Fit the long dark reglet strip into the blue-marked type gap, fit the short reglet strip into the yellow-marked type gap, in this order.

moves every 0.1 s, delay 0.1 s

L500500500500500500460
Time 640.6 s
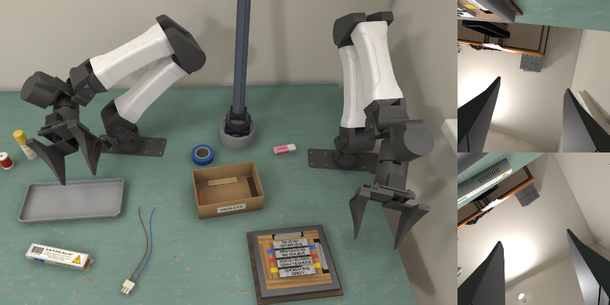C550 R420671371519522404592463509075 L575674334472539413596506472075

L496500502502502499460
L489499504506504498460
L475498510512508496500
L461497515517513494500
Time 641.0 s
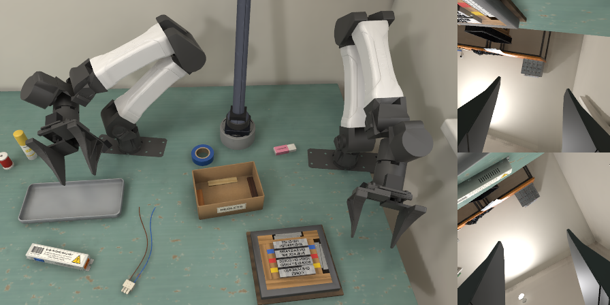C550 R420671371519522404592463509075 L573674336470545416595506469075

L452498521520517491500
L448500524522518488460
L446501528521520485460
L446502529520520482471
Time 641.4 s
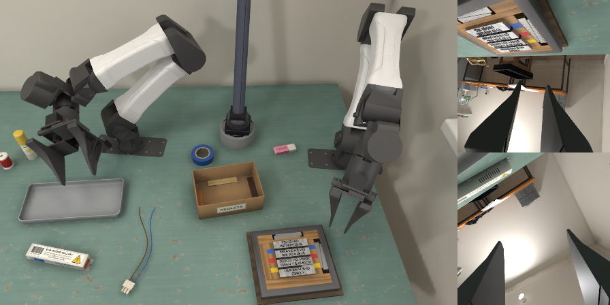C550 R420671371519522404592463509075 L555674344461568438587505451017

L449503531517521480500
L451504532515521478500
L454504533512521477500
L457504533510521476500
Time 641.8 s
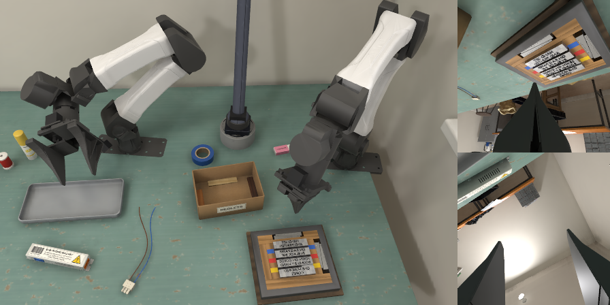C550 R420671371519522404592463509075 L536676356468588465570497429000

L459505533507522475500
L461506533505523475500
L463507532502523475500
L466507530500523476500
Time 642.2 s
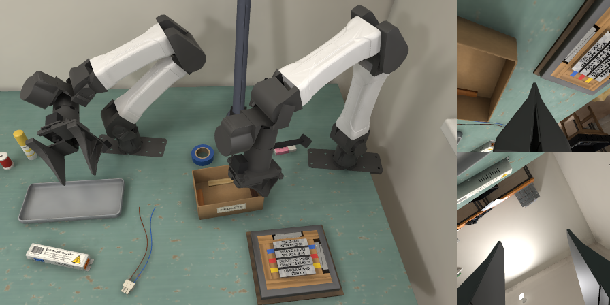C550 R420671371519522404592463509075 L521678368489597478544485411000

L472505525499520480500
L479503518499515485500
L486502510499509491500
hold
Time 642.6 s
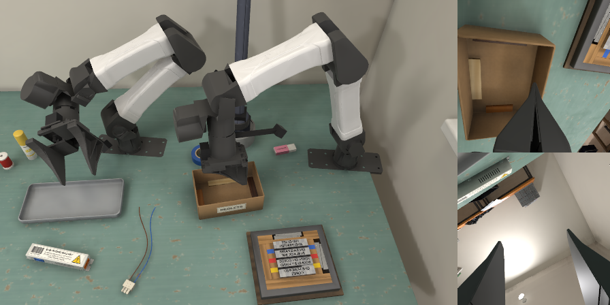C550 R420671371519522404592463509075 L512680377506597477519477405000

L497501501
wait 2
L502504498500501499500
L506509497502499501500
L511518497503498501500
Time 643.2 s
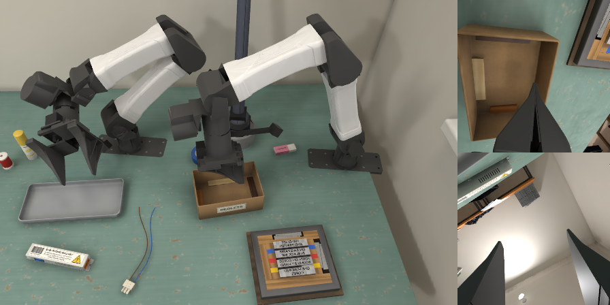C550 R420671371519522404592463510075 L511680377507597477517476404000

L516524496504497501500
L517527495504497500500
L516528495505496500500
L513526496504497500500
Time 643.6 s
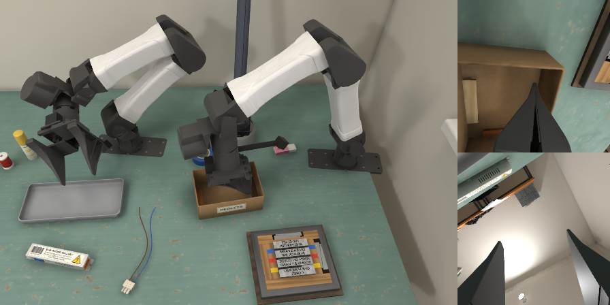C550 R420671371519522404592463510075 L516690376509598483521481404000

L509524498503498500500
L506520500502500499500
L504516500
L503510501503500498500
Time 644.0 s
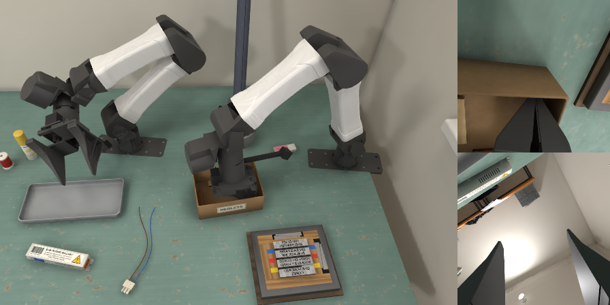C550 R420671371519522404592463509075 L519697375509598485523483404000

L501504502505500499500
L499501505509500501500
L496500507513500503500
L493499507515499503500
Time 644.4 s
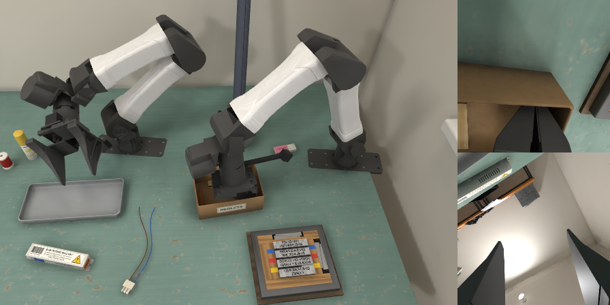C550 R420671371519522404592463509075 L519698377509599492524490403000

L491500506513500503500
L489500505509500502500
L488501506504499501500
L488499505502500500500
